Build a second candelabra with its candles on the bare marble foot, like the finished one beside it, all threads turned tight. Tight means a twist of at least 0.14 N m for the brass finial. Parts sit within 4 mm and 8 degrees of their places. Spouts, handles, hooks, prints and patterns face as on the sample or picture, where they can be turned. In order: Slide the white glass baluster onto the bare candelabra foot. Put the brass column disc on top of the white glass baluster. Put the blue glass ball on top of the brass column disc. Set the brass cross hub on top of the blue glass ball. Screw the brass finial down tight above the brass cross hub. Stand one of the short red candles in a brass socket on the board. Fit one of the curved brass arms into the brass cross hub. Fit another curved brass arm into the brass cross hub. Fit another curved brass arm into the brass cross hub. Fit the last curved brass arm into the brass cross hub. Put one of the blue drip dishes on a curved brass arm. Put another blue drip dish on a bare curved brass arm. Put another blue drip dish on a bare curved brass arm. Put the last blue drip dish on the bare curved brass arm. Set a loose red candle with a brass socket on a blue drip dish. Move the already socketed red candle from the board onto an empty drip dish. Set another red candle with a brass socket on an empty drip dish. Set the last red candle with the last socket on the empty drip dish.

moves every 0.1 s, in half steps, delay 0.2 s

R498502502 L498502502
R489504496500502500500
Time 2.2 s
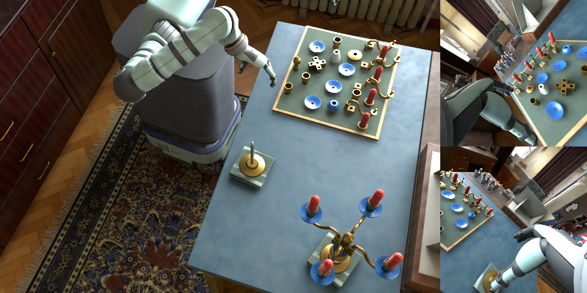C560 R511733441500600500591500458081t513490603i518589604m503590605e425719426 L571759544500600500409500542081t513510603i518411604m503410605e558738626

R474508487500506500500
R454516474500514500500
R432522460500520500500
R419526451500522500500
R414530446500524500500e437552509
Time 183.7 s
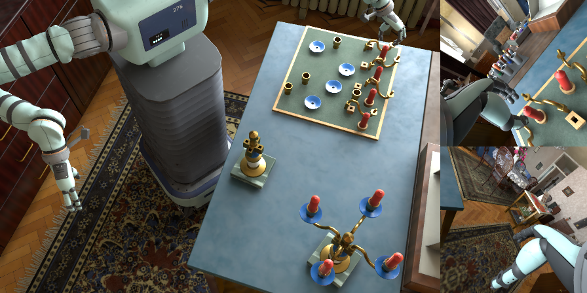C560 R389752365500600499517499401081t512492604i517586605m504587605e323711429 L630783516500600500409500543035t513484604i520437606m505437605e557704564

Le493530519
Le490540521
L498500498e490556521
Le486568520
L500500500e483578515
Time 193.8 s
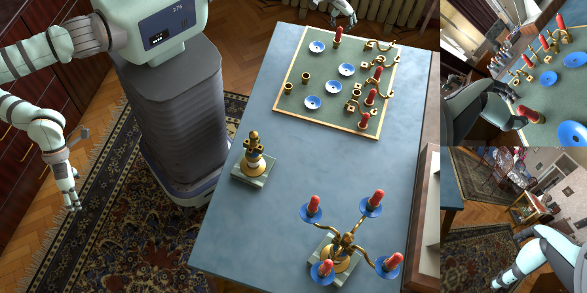C560 R389752365500600499517499401081t512492604i517586605m504587605e323711429 L591780535500600498409501542035t513485604i520437605m505437605e517741597

hold
hold
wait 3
Lt500502501i500496501m500499501
Lt500510501i500487501m500492501
Lt500519500i499480500m499483501
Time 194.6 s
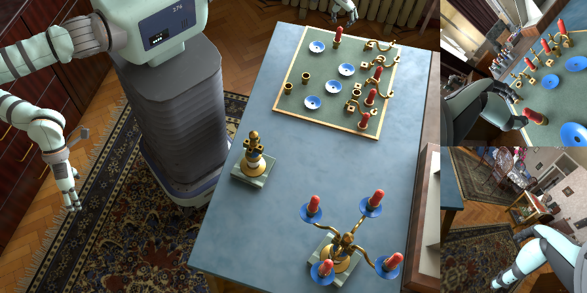C560 R389752365500600499517499401081t512492604i517586605m504587605e323711429 L591777535500600498409501542036t513485604i520436606m505436605e517740597

Lt500522499i498481499m499477500
Lt500518498i498486498m499481499
Lt500510498i499492498
hold
hold
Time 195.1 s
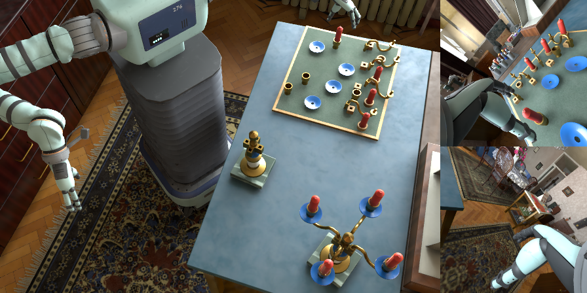C560 R389752365500600499517499401081t512492604i517586605m504587605e323711429 L591777535500600498409501542081t513510604i518412605m504412606e517740597

L507504485498494500500t500494501i500503501m500502500
L514504466496486499500t500488501i500509501m500508500
L524502445494476497500t500484501i500511501m500512500e546516467
L531504428492470497500t500487500i500512500m500512500
L537504417491466494500t500488500i500511500m500512500
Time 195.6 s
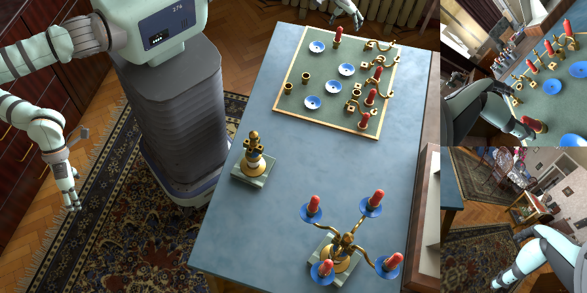C560 R389752365500600499517499401081t512492604i517586605m504587605e323711429 L594778528501600495406502533069t513500605i518419606m504418605e523742593

L538504413491464494500t500487500i500511500m500512500
L538504413491462492500t500485500i500512500m500512500
L538506413491462492500t500488500i500511500m500512500
L538510411491464492500t500497500i500512500m500512500e552540399
L538516411491464492500t500497500i500506500m500505500
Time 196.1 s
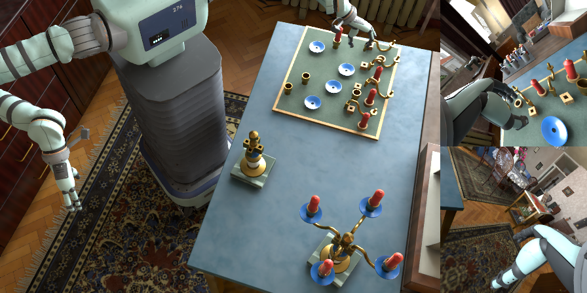C560 R389752365500600499517499401081t512492604i517586605m504587605e323711429 L605779504509599489400509498032t513480605i518436606m504436605e542749574

L537528415492466490500t500501500m500502500
L536538423493470491500t500492498i500504499m500502499
L525542448497482495500t500499500i500502500m500503500
L513540474498492498500t500493499i500506499m500503499
L505526493t501486496i499510497m500505498
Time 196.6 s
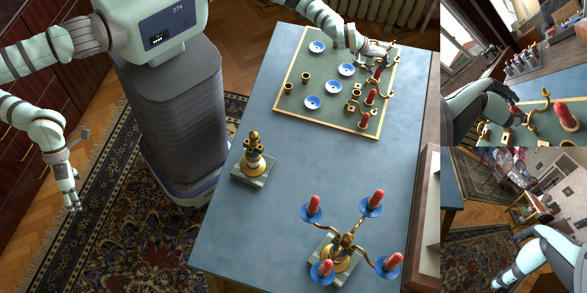C560 R389752364500600499517499401081t512492604i517586605m504587605e323711429 L615786482519597488406515470019t513476604i518445605m504443605e549760546

L500512502t500501500i500499500m499500500
hold
L500502502
L500504500
L502516500
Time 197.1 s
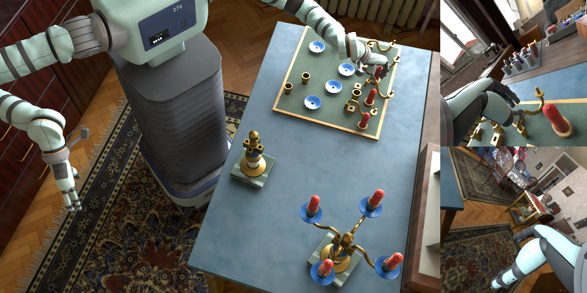C560 R389752365500600499517499401081t512492604i517586605m504587605e323711430 L616789481520597488406515469018t513475604i518445605m503444605e548761544

L506528501498502500500
L508538499
L509544497e503500496
L507536497
L505524497
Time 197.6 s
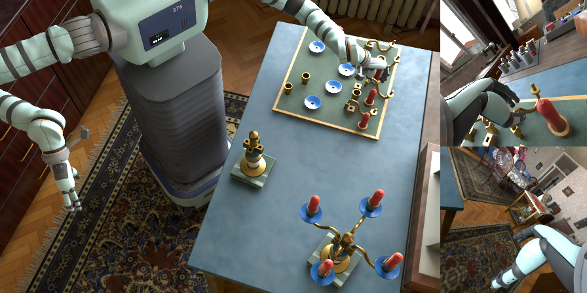C560 R389752365500600499517499401081t512492604i517586605m504587605e323711429 L617797480520597487406515470020t513476604i518445605m503444605e548761544

L500514498
hold
hold
hold
Lt500499500i500502500m500502500
L500502502t500497500i500504500m500505500
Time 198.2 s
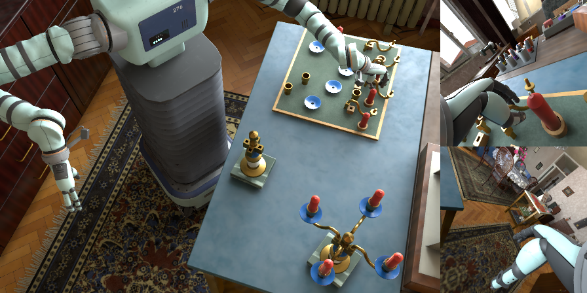C560 R389752365500600499517499401081t512492604i517586605m504587605e323711430 L618800480520597487406515470019t513476604i518445605m503444605e548762543

Li500505500
Lt500497500i500505500m500505500
Lt500497500i500505500m500505500
Li500505500m500505500
Lt500497501i500505500m500505500
Lt500497501i500505500m500505500
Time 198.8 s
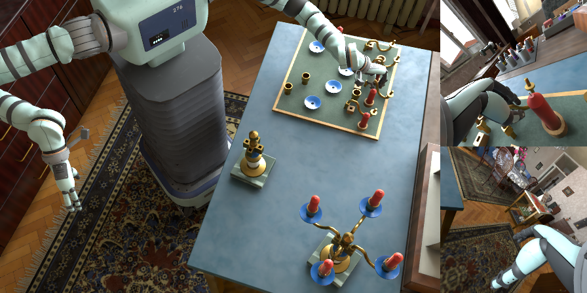C560 R389752365500600499517499401081t512492604i517586605m504587605e323711429 L618800480520597487406515470008t513472604i518452605m503452605e548762543

Lt500496500i500505500m500505500
Lt500497500i500501500m500502500
Lt500495498i499503498m501501499
Lt500494498i499504498
Li500502499
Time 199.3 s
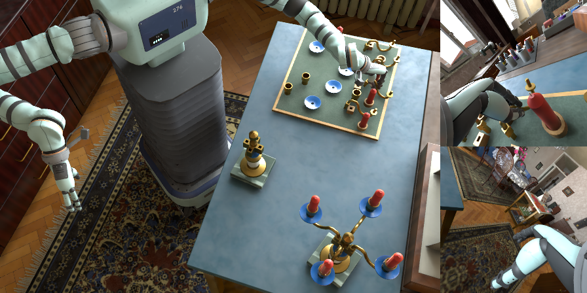C560 R389752365500600499517499401081t512492604i517586605m504587605e323711429 L618800480520597487406515470002t513471605i518457606m503456606e548762543

Li500500499
Li500500499
Lt501494498i500500499
L500498502
L500484502
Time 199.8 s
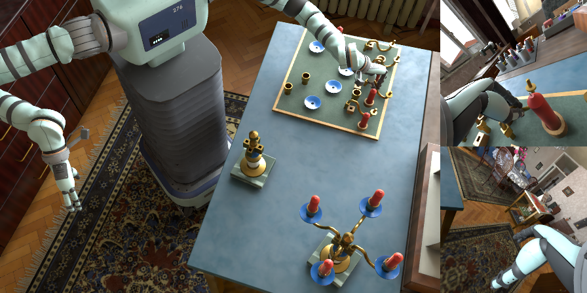C560 R389752365500600499517499401081t512492604i517586605m504587605e323711429 L618800480520597487406515470001t513471605i518458605m504456605e548762543

L500464502
L498440500
L492420497498502498500
L476410488498508498500t501493498i500500499m500502499e514480502
L460408475498512498500i500500499e513482496
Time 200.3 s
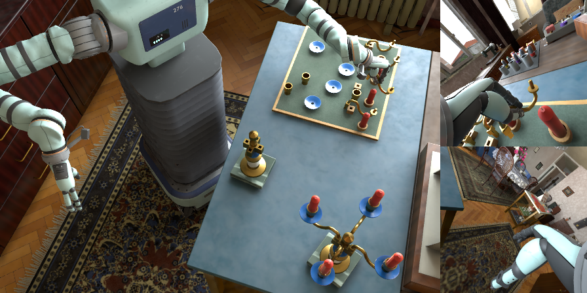C560 R389752365500600499517499401081t512492604i517586605m504587605e323711430 L617788479520597486406515470001t513471605i518458605m504456605e549760544

L445414464496516497500i500500499
L435426456496520497500t502493498i500500499
L427438451496522497500
L422446448494524499500e502506468
L418454445494526499500e502504464
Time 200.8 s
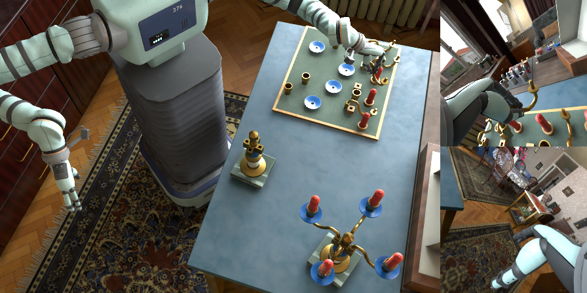C560 R389752365500600499517499401081t512492604i517586605m504587605e323711429 L602765469520596480403518485001t513470604i518458605m504456605e551759540

L417458443494526497500e502506456
L417462443494526499500e499508449
L417462443492526499500e498508443
L415462442492526499500e497504438
L417462443494526499500
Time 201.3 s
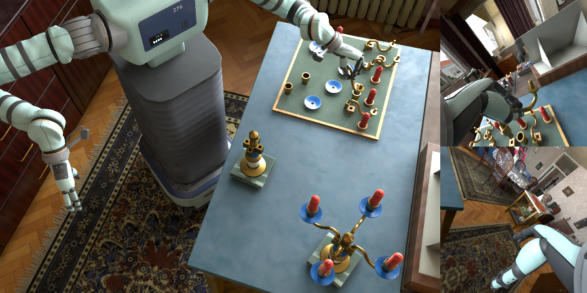C560 R389752364500600499517499401081t512492604i517586605m504587605e323711429 L579753453517594471402520508001t513470604i518458605m504456605e550762529

L417462443494526501500
L417462443494528501500
L417462443492528499500
L418462445492526501500e488484427
L418462445494526501500
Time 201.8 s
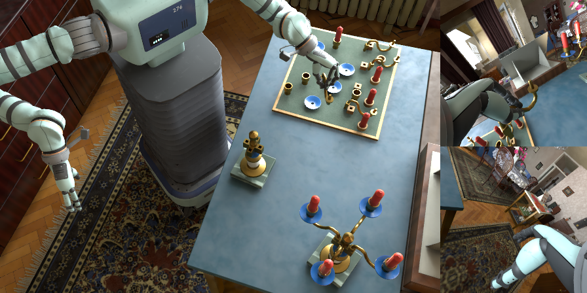C560 R389752364500600499517499401081t512492604i517586605m504587605e323711430 L556742436509592462408522531001t513470604i518458605m504456605e547762510

L418462445494526501500
L418462445492526501500
L418462445492528501500
L420462445493528503500
L420464445493526503500
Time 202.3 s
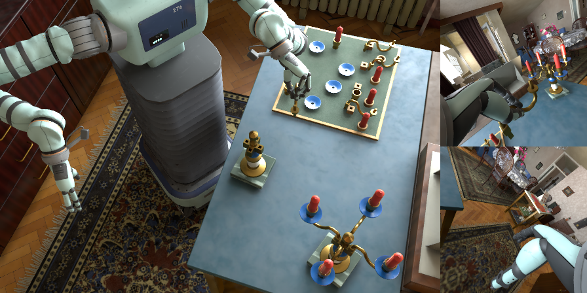C560 R389753364500600499517499401081t512492604i517586605m504587605e323711430 L532731420499590455418525551001t513470604i518458605m504456605e542756491

L419474443493526503500
L417488443493528503500
L420514445491526503500
L428544449491524503500
L446572462493520503500
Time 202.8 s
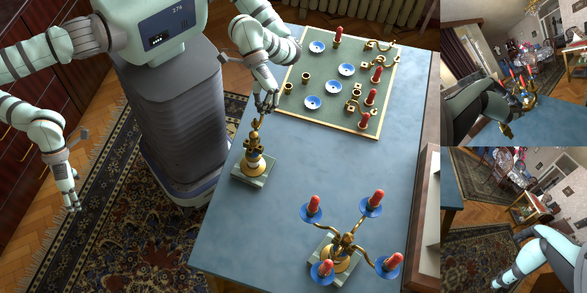C560 R389753364500600500517499401081t512492604i517586605m504587605e323711430 L509727403486587453432526569001t513470604i518458605m504456605e535751478

L466594476495514503500e501534529
L482604487498508502500e506536538
L493600495e503534539
L500580500
L502554502
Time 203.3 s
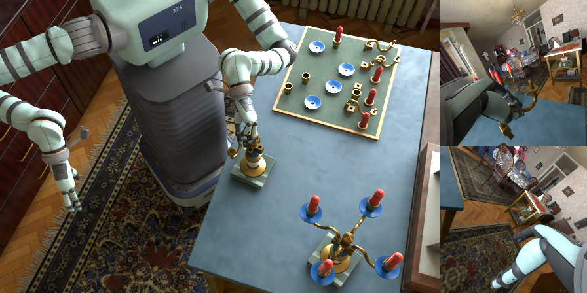C560 R389752364500600499517499401081t512492604i517586605m504587605e323711430 L499750396479585452440527575001t513470604i518458605m504456605e534760485

L502528502
hold
hold
hold
hold
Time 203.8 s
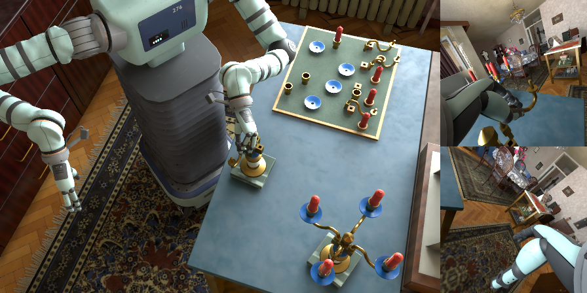C560 R389752364500600500517499401081t512492604i517586605m504587605e323711430 L499757396479585452440527575001t513470604i518458606m504456605e534763488

hold
L501500504
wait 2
L504504503504498501500
L506508501510494500500
L506510501512490500500
L506510501512490500500
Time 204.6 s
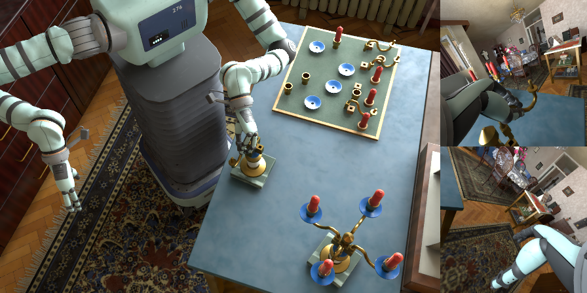C560 R389752364500600499517499401081t512492604i517586605m504587605e323711430 L500758396480587454439525575001t513470604i518457606m504456605e533763487

hold
L502502502502498500500
hold
hold
L504500503
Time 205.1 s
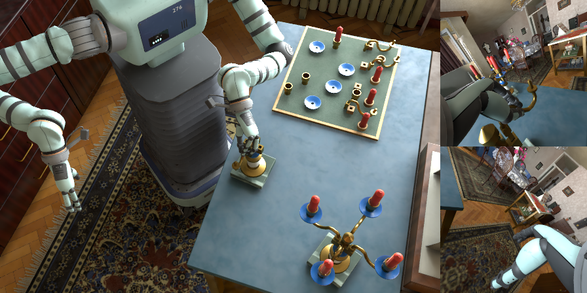C560 R389752364500600500517499401081t512492604i517586605m504587605e323711430 L501760396482590460435520573001t513470604i518457606m504456605e531763485

L504500501
L504502501
L502504502
L501506504
L501508504
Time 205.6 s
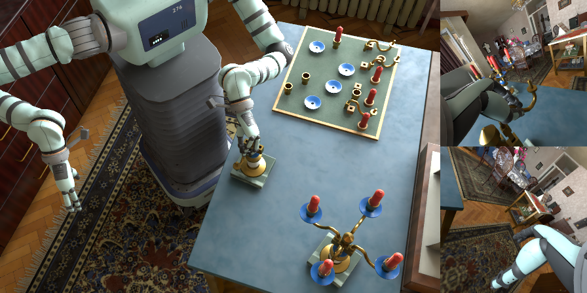C560 R389752364500600500517499401081t512492604i517586605m504587605e323711430 L501760396482590459435520573001t513470604i518457606m504456605e531763486

L502508502
L500508502
hold
hold
hold
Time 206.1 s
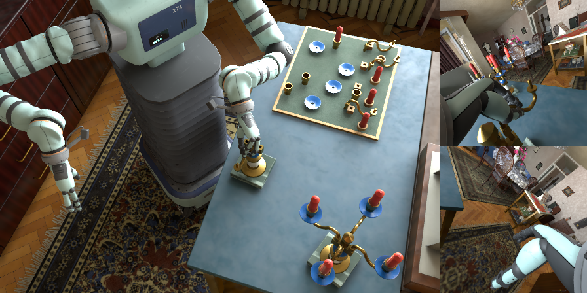C560 R389752364500600500517499401081t512492604i517586605m504587605e323711430 L501762396482590459435520573001t513470604i518457606m504456605e531763486

hold
hold
hold
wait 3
Lt502494498i500502498
hold
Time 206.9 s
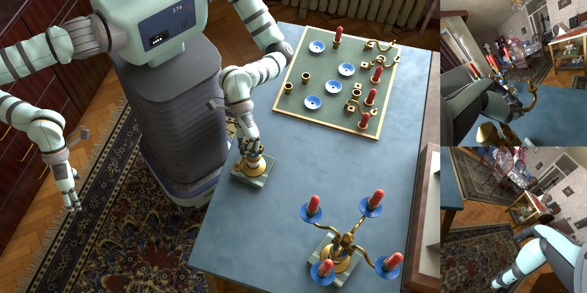C560 R389752364500600500517499401081t512492604i517586605m504587605e323711430 L501762396482590459435520573001t513470604i518457606m504456605e531763486

L501502504
L499508504498504498500
L497514506497504495500i500500499
L499518506
L501518504
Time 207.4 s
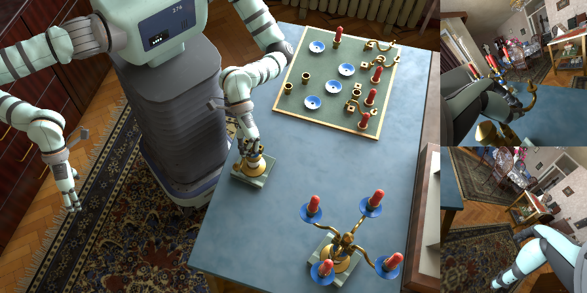C560 R389752364500600500517499401081t512492604i517586605m504587605e323711430 L501763396483589459437522574001t514470604i518458605m504456605e532764488

hold
L500504502
hold
hold
hold
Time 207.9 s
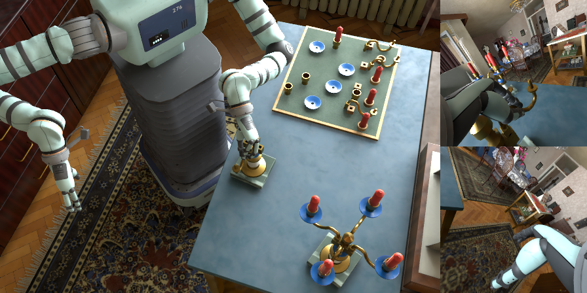C560 R389752364500600499517499401081t512492604i517586605m504587605e323711430 L501765396483589459437522574001t514470604i518458605m504456605e532764489

hold
Lt501496499m500501500
Lt500499500m500501500
Lt500501500i500499500m500499500
Lt500501500i500498501m500498500
Lt500501500i500497501m500497500
Lt501502500i500496501m500497500
Lt500506500i500487501m500492500
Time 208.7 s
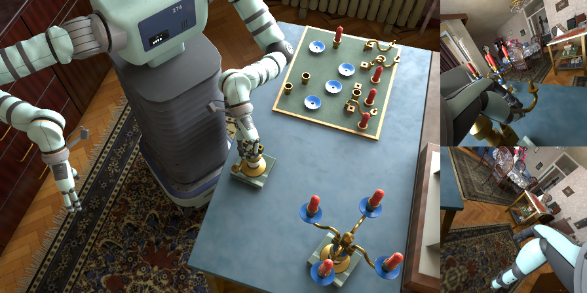C560 R389752364500600500517499401081t512492604i517586605m504587605e323711430 L501765396483589459437522574004t513473605i518458605m504455605e531764488

Lt500507500i500483500m500491500
Lt499504500i500484499
Lt499500500i500495499
hold
hold
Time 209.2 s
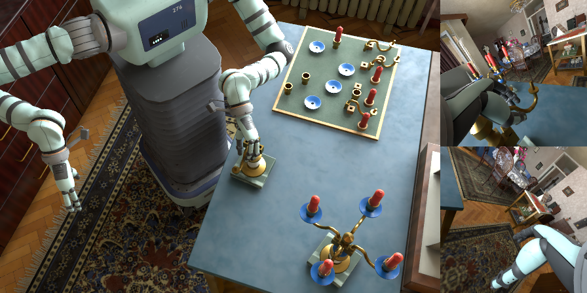C560 R389752364500600499517499401081t512492604i517586605m504587605e323711430 L501765396483589459437522574023t513479605i518441606m504445605e532764489

L501496504i500502500
L504482511
L507462517e510486492
L510434522e510476479
L516416525500496498500e501474472
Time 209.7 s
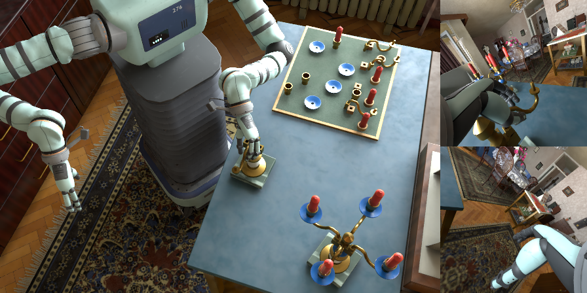C560 R389752364500600500517499401081t512492604i517586605m504587605e323711430 L501762397483589459437522574020t512477605i518444606m504445605e532763488

L533418532502486498500e497480473
L551434543502478500500
L567462558502470500500
L580490567502464500500
L584510567502460498500e493528529
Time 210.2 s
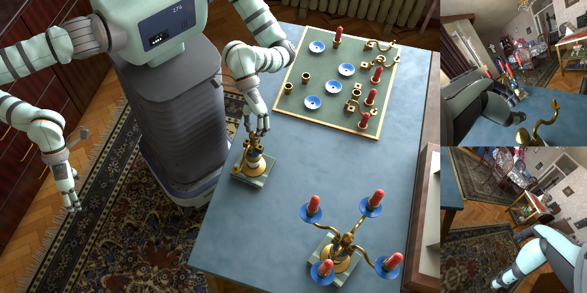C560 R389753364500600500517500401081t512492604i517586605m504587605e323711430 L511742406488590458429522567020t512477605i518444606m504445605e532761485

L584520567504460499500e494530533
L584528567504462501500
L582532567502462500500
L582534567502462498500e497526542
L582534567504462501500e503520543
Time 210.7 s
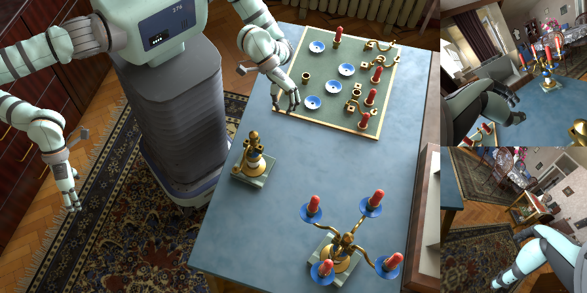C560 R389752364500600500517499401081t512492604i517586605m504587605e323711430 L533746424502591458410520538020t512477605i518444606m504445605e531770497

L582534565504462501500e503516543
L582534565504462501500e507512544
L582534567502462500500e509508544
L584532567502462500500e511506544
L582532565502462500500e511500541
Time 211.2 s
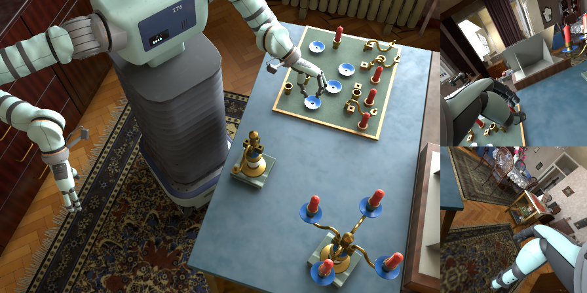C560 R389752364500600500517499401081t512492604i517586605m504587605e323711430 L556754442515592463402519506020t512477605i518444606m504445605e534774512

L580532565502462500500e512498539
L582532567502462502500e514496537
L582532567502464502500e514492535
L580532565502464500500e515490531
L580532565502462500500e516488527
